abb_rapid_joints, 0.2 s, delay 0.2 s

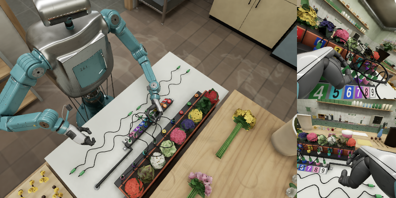R joints 4 61 0 137 49 -61 70, 436 -251 1028, 19 54 -82, 97 -24 7, 11, tips 18 29 106, 17 66 107, 6 44 74. L joints 29 24 -37 81 104 -19 6, 559 45 919, 9 -97 -23, -100 -9 -4, 1, tips 18 -35 106, 18 -57 108, 6 -45 63. Torso joints 336. Base. Camera 808 -325 1945, -30 40 -87, 74 67 5
T_ROB_R: MoveAbsJ [4.4,61.0,0.0,137.0,48.8,-60.9,69.5], vmax, fine, tool0;
T_ROB_R: g_MoveTo 11.3;
T_ROB_R: Set_thumb [17.6,28.7,106.4];
T_ROB_R: Set_index [17.4,65.9,107.5];
T_ROB_R: Set_middle [6.2,44.0,74.2];
T_ROB_L: MoveAbsJ [28.6,24.2,-37.3,80.9,104.3,-19.0,6.2], vmax, fine, tool0;
T_ROB_L: g_MoveTo 1.0;
T_ROB_L: Set_thumb [17.9,-34.7,106.3];
T_ROB_L: Set_index [18.4,-57.0,108.2];
T_ROB_L: Set_middle [6.5,-44.5,62.9];
Set_torso [336.3];
Set_base [0.0,0.0,0.0];

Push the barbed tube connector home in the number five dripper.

T_ROB_R: MoveAbsJ [4.8,60.9,-0.3,137.0,48.7,-61.1,69.6], vmax, fine, tool0;
T_ROB_R: Set_thumb [17.7,28.6,106.4];
T_ROB_R: Set_index [17.4,66.2,107.6];
T_ROB_R: Set_middle [6.1,44.2,74.3];
T_ROB_L: MoveAbsJ [26.4,22.8,-33.3,78.9,107.2,-21.8,0.2], vmax, fine, tool0;
T_ROB_L: g_MoveTo 0.0;
T_ROB_L: Set_thumb [19.7,-51.3,97.0];
T_ROB_L: Set_index [22.5,-40.8,97.6];
T_ROB_L: Set_middle [6.5,-44.1,63.1];
